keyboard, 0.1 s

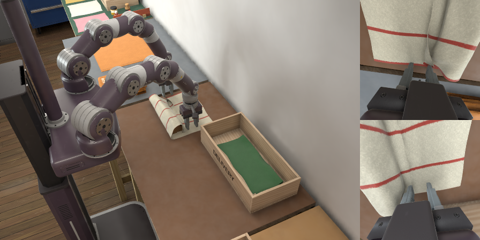R -12 1094 1196, 0 100 0, 92 0 38, 35. L -135 1089 1454, 0 100 0, -93 0 -38, 35. Base. Camera 1923, -4 66 75, 100 6 0

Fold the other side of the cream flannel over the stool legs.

R> d4 r14 w1 L> d4 r11 w2
